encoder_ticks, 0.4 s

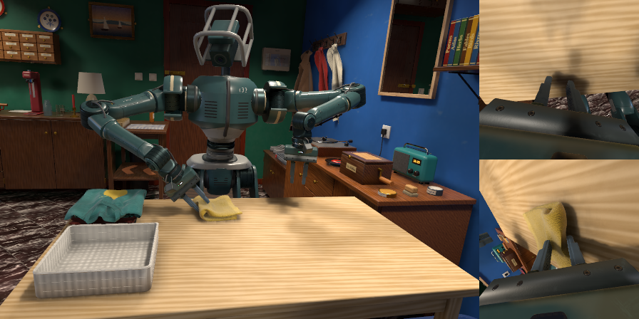R joints 74 54 -102 106 -68 42 -152, 399 -108 835, -5 66 -75, 7 -74 -66, 30. L joints 108 57 -119 124 -89 73 -136, 369 231 908, -1 0 -100, -34 -94 0, 29. Torso joints 382. Base. Camera 1381 -162 1229, -96 17 -23, 16 99 5
2894,2661,893,3259,1270,2522,323,30,3276,2699,690,3457,1030,2880,504,29,382,0,0,2048

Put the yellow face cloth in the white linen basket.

2904,2654,895,3274,1259,2517,352,51,3276,2699,690,3457,1030,2880,504,29,382,0,0,2048
